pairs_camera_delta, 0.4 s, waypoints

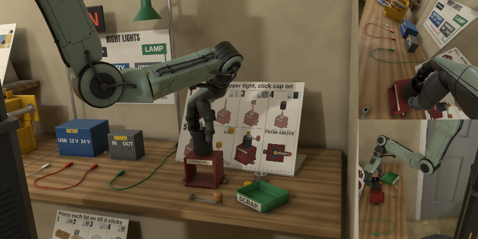R 70 42 1153, 7 97 25, -41 -20 89, 62, tips 20 16 149, 31 97 150, 8 97 149, -14 48 79. Camera 494, -8 -96 -25

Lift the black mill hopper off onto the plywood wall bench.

position x=-1 y=+0 z=+0 rotation rx=+3.0 ry=+36.3 rz=+8.9 grip=+1 thumb thumb_x=+0 thumb_y=+0 thumb_z=+0 index index_x=+0 index_y=+0 index_z=+0 middle middle_x=+0 middle_y=+0 middle_z=+0 ring ring_x=+0 ring_y=+0 ring_z=+0
